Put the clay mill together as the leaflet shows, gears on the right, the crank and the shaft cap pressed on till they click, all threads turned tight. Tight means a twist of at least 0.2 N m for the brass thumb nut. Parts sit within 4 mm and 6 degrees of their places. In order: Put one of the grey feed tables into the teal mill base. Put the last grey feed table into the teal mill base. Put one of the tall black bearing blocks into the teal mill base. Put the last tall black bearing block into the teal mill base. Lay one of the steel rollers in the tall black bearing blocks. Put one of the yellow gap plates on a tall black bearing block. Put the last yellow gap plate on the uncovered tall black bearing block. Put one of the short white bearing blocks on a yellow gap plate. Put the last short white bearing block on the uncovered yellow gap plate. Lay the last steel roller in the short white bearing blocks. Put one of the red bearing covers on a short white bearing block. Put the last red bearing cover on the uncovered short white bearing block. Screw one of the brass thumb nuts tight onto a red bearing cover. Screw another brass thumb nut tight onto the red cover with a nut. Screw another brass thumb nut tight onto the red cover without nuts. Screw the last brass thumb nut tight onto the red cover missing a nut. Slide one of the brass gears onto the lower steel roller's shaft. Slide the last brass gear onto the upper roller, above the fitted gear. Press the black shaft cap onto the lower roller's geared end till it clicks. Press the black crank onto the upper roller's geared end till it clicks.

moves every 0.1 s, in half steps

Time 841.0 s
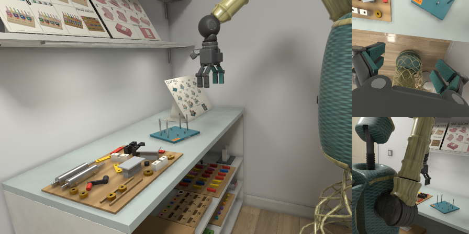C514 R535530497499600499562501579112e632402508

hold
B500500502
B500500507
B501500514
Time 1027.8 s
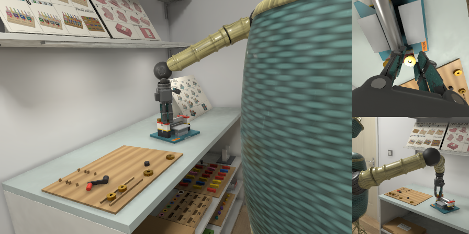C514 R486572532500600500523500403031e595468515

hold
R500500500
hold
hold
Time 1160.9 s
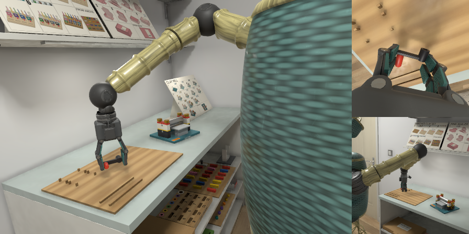C514 R442582443500600500592500540064e533468489

R557470588500464500500e585494559
R557470588500462500500e586494553
R557472588500464498500e587498549
R559474590500464498500e589504548
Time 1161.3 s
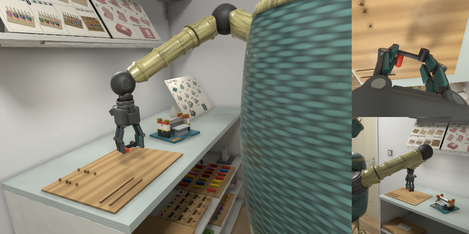C514 R454576462499600499577501564064e553467502

R559474590500464498500e588504543
R559476590500464498500e587506539
R557478589502464499500e586508535
R557480588500464500500e589512533
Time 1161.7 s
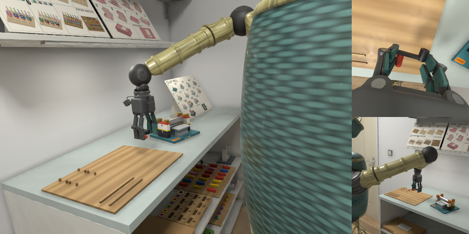C514 R467571482500600500557500582064e572468511

R559480588500462500500e586512528
R559482590500462500500e583512524
R557484589502462499500e577516520
R555486589502464499500e576518518
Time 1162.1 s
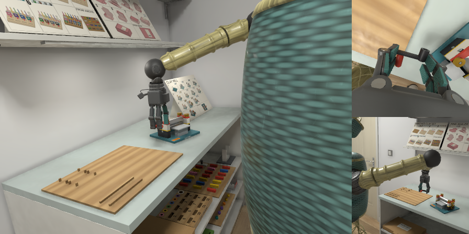C514 R481568501500600500531500595064e591472516

R557488589500464498500e574520515
R559490590500462500500e573518511
R561490590500462500500e572518509
R559492590502462500500e566518507
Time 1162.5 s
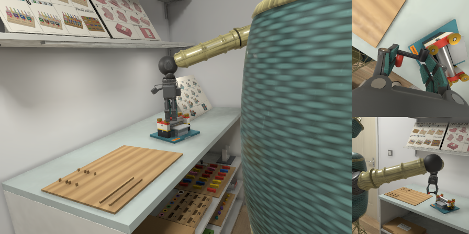C514 R494566521499600499504501600064e608476519

R557494589502464499500e560520506
R557496589502464499500e556522505
R559498590500462498500e555522503
R561500590500462500500e549520501
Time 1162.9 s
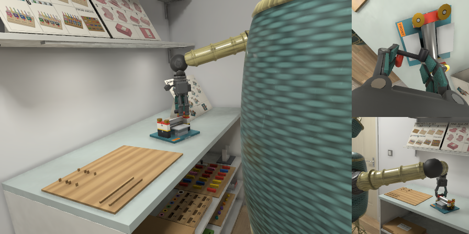C514 R507565540500600499475501597064e620481520

R559500590500462500500e545522500
R557500589502462500500e541518499
R557504589502464499500e535520500
R557504589502464499500e531522501
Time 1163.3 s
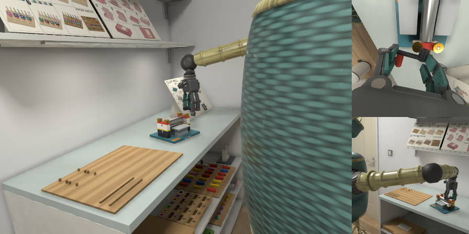C514 R520566560500600499450501587064e629485520

R556506587502464500500e527520500
R553516578502468500500e522520501
R539530561502474500500e512522503
R514550530502484499500e497522505
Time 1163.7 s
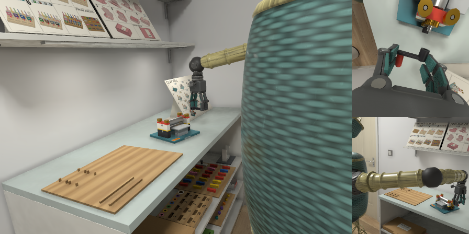C514 R530571575500600499432501573064e634490521

R492564498e488524507
R478548478
R474518471
R480500479500500502500
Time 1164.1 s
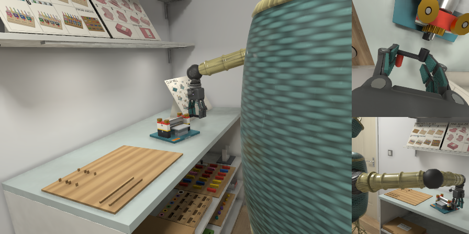C514 R526579571501600500431500573064e631493522

hold
R497500497
hold
hold
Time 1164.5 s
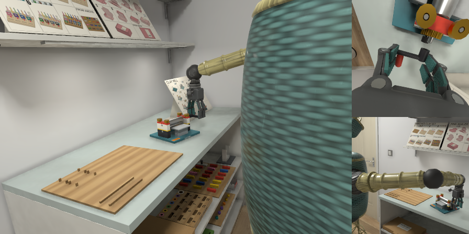C514 R525579571500600499431500573064e630493522

hold
R499498498
R499496496
hold
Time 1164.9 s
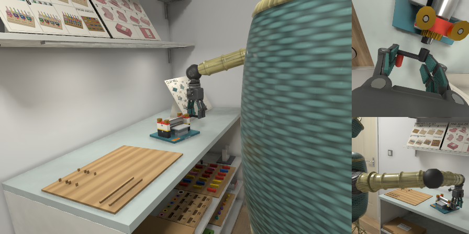C514 R525579571500600500431500573064e630493522

hold
hold
R500500500
R499502498
R491504494
